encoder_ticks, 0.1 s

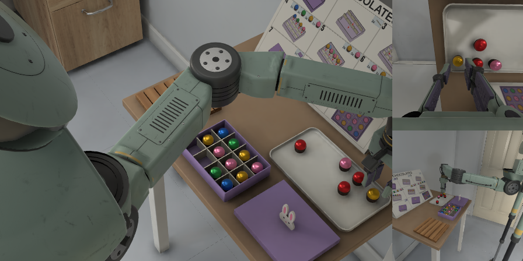R joints -28 96 93 79 84 88 128, 811 -126 58, 0 0 -100, -1 100 0, 31. Torso joints 617. Base. Camera 99 -472 1054, 36 53 -76, 82 -57 0
1734,3138,3103,2950,3001,3054,3504,31,617,0,0,2048

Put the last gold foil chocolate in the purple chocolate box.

1734,3135,3105,2951,3003,3051,3504,31,617,0,0,2048
